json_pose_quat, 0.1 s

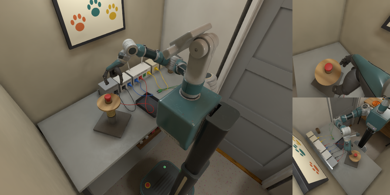R 490 62 326, -31 25 -92, 80 58 -12, 70, tips 15 4 124, 24 89 125, 7 90 125, -10 40 66, -21 39 59. Base. Camera -142 439 961, 48 -49 -73, -70 -71 2
{"arm": {"position": [0.490, 0.062, 0.326], "rotation": [0.201, -0.455, -0.867, -0.038], "gripper": 0.070, "thumb": [0.015, 0.004, 0.124], "index": [0.024, 0.089, 0.125], "middle": [0.007, 0.090, 0.125], "ring": [-0.010, 0.040, 0.066], "little": [-0.021, 0.039, 0.059]}, "base": [0.000, 0.000, 0.000]}

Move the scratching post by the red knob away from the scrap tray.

{"arm": {"position": [0.482, 0.085, 0.332], "rotation": [0.166, -0.393, -0.904, -0.034], "index": [0.023, 0.090, 0.125]}}
